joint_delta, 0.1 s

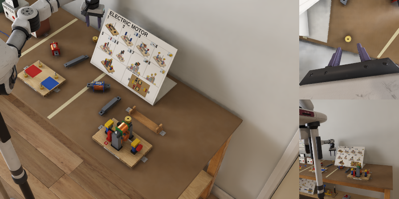R joints -37 89 93 46 88 88 141, 906 169 916, -1 0 -100, -50 87 1, 48. Torso joints 679. Base. Camera -206 -1012 2277, 52 37 -77, 63 -78 5

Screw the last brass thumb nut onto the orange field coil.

R501471514501515465500500 B500500500
